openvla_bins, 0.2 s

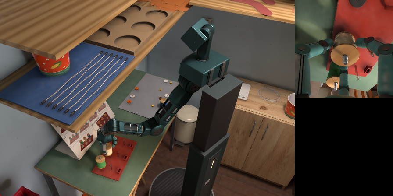R -243 299 1582, -1 75 66, 83 38 -42, 52, tips 0 -32 153, 31 18 152, -31 18 152. Base. Camera 2223, 1 -75 -66

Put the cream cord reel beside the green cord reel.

128 128 128 128 128 128 106 128 125 128 130 129 128 126 129 128 128 128 128
